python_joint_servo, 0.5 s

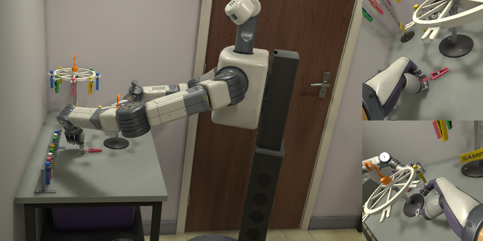R joints 42 35 -51 74 121 -52 -5, 566 -68 72, -43 80 -41, 88 47 -1, 44, tips 15 17 124, 24 76 125, 7 76 126, -10 40 66, -21 39 60. L joints 70 35 -85 61 114 -54 -46, 634 164 16, -17 -10 -98, -49 87 -1, 3, tips 15 -34 126, 16 -60 127, 6 -44 74, -10 -41 66, -22 -39 60. Torso joints 683. Base. Camera -23 1523 748, 17 -92 -36, -97 -22 10
right.servo_j([0.733, 0.617, -0.893, 1.296, 2.113, -0.911, -0.088])
right.gripper.move(0.044)
right.move_thumb(0.015, 0.017, 0.124)
right.move_index(0.024, 0.076, 0.125)
right.move_middle(0.007, 0.076, 0.126)
right.move_ring(-0.010, 0.040, 0.066)
right.move_little(-0.021, 0.039, 0.060)
left.servo_j([1.217, 0.607, -1.485, 1.059, 1.996, -0.943, -0.805])
left.gripper.move(0.003)
left.move_thumb(0.015, -0.034, 0.126)
left.move_index(0.016, -0.060, 0.127)
left.move_middle(0.006, -0.044, 0.074)
left.move_ring(-0.010, -0.041, 0.066)
left.move_little(-0.022, -0.039, 0.060)
torso.move(0.683)
base.move(0.000, 0.000, 0.000)

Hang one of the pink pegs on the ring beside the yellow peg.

right.servo_j([0.733, 0.618, -0.893, 1.297, 2.113, -0.911, -0.087])
right.gripper.move(0.043)
right.move_index(0.023, 0.076, 0.125)
right.move_middle(0.007, 0.077, 0.125)
left.servo_j([1.256, 0.668, -1.495, 1.165, 1.958, -0.936, -0.706])
left.gripper.move(0.000)
left.move_thumb(0.015, -0.039, 0.123)
left.move_index(0.017, -0.055, 0.125)
left.move_middle(0.006, -0.044, 0.069)
left.move_ring(-0.010, -0.041, 0.061)
left.move_little(-0.020, -0.039, 0.057)
